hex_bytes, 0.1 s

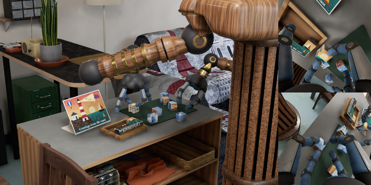R 241 766 2025, -53 76 -37, -58 -2 81, 50, tips 0 -35 178, 35 0 179, 0 35 179, -35 0 179. L -28 754 1981, 0 100 1, -71 -1 70, 33, tips 0 25 163, 119 0 176, 0 -27 163, -121 0 174. Base. Camera 857, 0 33 95, 100 0 0

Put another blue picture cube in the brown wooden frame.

7FA8018057F57EF819BE3800800800800800800800800800800800800922796804800800800E83800800800800800800800800800800800800800800800
